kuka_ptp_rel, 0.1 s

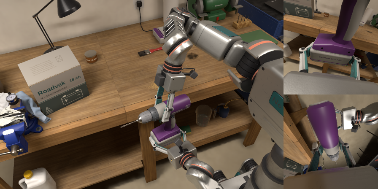R joints 114 62 -87 128 -112 105 -151, 451 -262 204, 29 15 -95, -11 99 13, 55. L joints 45 5 -72 97 -135 37 -19, 432 -280 29, 11 -95 -29, -99 -11 -1, 113. Torso joints 326. Camera 667 284 886, -18 -69 -70, -94 32 -7

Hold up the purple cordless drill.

R: PTP_REL {A1 -0.03, A2 -0.08, A3 0.01, A4 -0.19, A5 0.16, A6 0.00, A7 -0.09}
R: GRIP(45.0)
L: PTP_REL {A1 0.20, A2 -0.02, A3 0.21, A4 0.46, A5 -0.43, A6 0.57, A7 0.43}
L: GRIP(103.4)
